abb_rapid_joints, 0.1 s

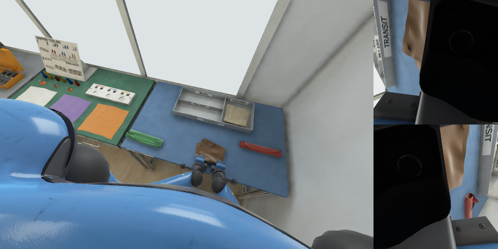R joints -38 -23 97 -40 -43 -30, 386 -99 24, 71 0 -70, 70 0 71, 6. L joints -53 -14 91 -44 -55 -17, 386 16 24, 71 -1 -70, -70 0 -71, 7. Torso joints 808. Base. Camera 95 20 898, 49 15 -86, 29 -96 0
T_ROB_R: MoveAbsJ [-38.2,-23.0,97.2,-39.7,-43.3,-30.0], vmax, fine, tool0;
T_ROB_R: g_MoveTo 6.4;
T_ROB_L: MoveAbsJ [-53.3,-14.2,90.7,-44.0,-54.5,-17.2], vmax, fine, tool0;
T_ROB_L: g_MoveTo 6.9;
Set_torso [807.5];
Set_base [0.0,0.0,0.0];

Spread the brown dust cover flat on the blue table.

T_ROB_R: MoveAbsJ [-38.1,-22.9,97.3,-39.6,-43.3,-30.2], vmax, fine, tool0;
T_ROB_R: g_MoveTo 2.3;
T_ROB_L: MoveAbsJ [-53.4,-14.1,90.8,-44.0,-54.9,-17.1], vmax, fine, tool0;
T_ROB_L: g_MoveTo 5.8;
